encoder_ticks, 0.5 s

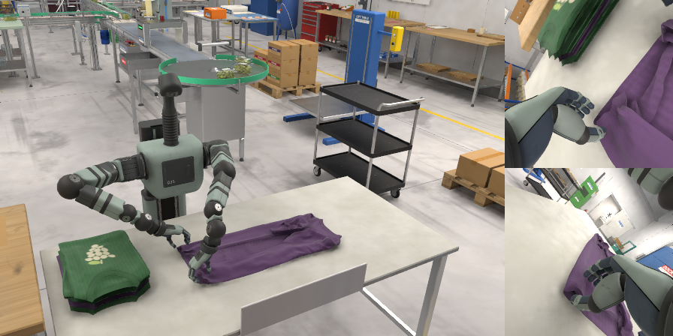R joints 115 57 41 133 10 -10 -109, 340 -85 840, 3 27 -96, 5 96 27, 37, tips 13 14 104, 17 64 106, 4 64 105, -10 64 102. L joints 102 -15 44 39 30 -53 -97, 566 -83 838, 2 23 -97, 7 97 23, 36, tips 13 -15 104, 18 -64 105, 3 -64 105, -10 -64 102. Torso joints 657. Base. Camera 1827 -592 1925, -79 44 -43, 48 88 2
3357,2700,2512,3558,2167,1937,807,37,13,14,104,17,64,106,4,64,105,-10,64,102,3209,1872,2546,2495,2384,1444,940,36,13,-15,104,18,-64,105,3,-64,105,-10,-64,102,657,0,0,2048

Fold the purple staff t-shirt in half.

3279,2701,2519,3522,2134,1933,752,37,13,14,104,17,63,105,4,64,105,-10,64,102,3161,1849,2527,2440,2397,1442,914,36,13,-15,105,17,-64,106,3,-64,105,-10,-64,102,657,0,0,2048
